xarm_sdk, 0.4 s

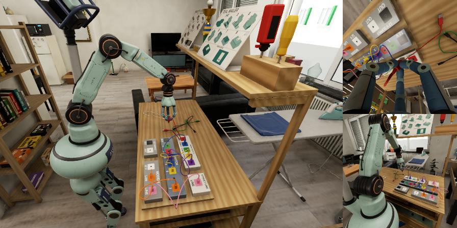R 477 53 1036, -1 -18 -98, 88 46 -9, 6, tips 0 -13 145, 7 4 144, -10 7 145. Base. Camera 350 -820 1580, 14 85 -50, 99 -16 0
arm.set_servo_cartesian([477.2, 52.6, 1036.2, -174.6, 8.8, 118.4])
arm.set_gripper_position(36)
arm.move_thumb(0.0, -12.8, 145.1)
arm.move_index(6.7, 4.1, 144.0)
arm.move_middle(-10.4, 6.9, 145.0)
base.move(0.0, 0.0, 0.0)

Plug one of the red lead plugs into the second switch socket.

arm.set_servo_cartesian([465.8, -21.2, 1010.8, -171.8, 13.2, 120.3])
arm.set_gripper_position(0)
arm.move_thumb(-1.0, 3.2, 136.1)
arm.move_index(0.7, 0.1, 140.0)
arm.move_middle(5.6, -10.1, 131.0)
base.move(-0.2, 0.0, 0.0)
